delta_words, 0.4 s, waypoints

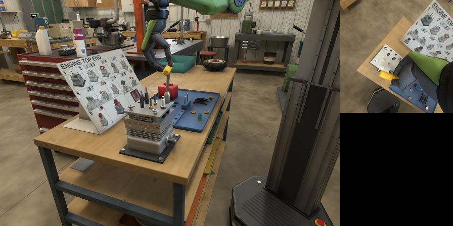R -11 142 667, 56 81 -17, -77 58 26, 13, tips 16 34 124, 20 60 124, 4 63 125, -12 65 121. Base. Camera 1240, 0 42 91, 100 1 0

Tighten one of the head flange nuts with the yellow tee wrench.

R down 3 away 2 cw 9 close 12t504523491i500492497m500491497r500498499 B500500500
